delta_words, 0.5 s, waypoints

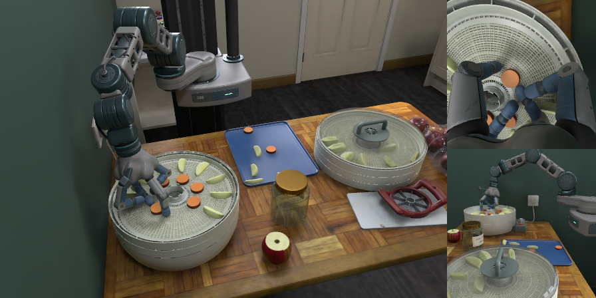R -223 648 636, 16 98 -13, -74 20 64, 40, tips 0 -63 158, 21 0 125, 0 -5 146, -21 0 125. Base. Camera 772, -3 60 80, 100 5 0

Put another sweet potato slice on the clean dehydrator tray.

R right 3 up 23 away 7 ccw 1 close 1t500501500i500500500m500501500r500500500 B500500500
